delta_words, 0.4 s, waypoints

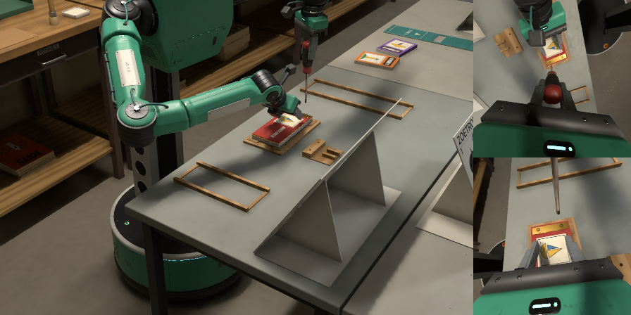R 163 842 1599, 41 70 58, 81 0 -58, 54. L 209 657 1624, -1 100 4, -40 -4 92, 28. Base. Camera 897, 0 53 85, 100 0 0

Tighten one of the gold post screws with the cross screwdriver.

R right 0 L right 1 down 7 near 1 tipnear 3 ccw 16 tipright 1 close 28 B500500500
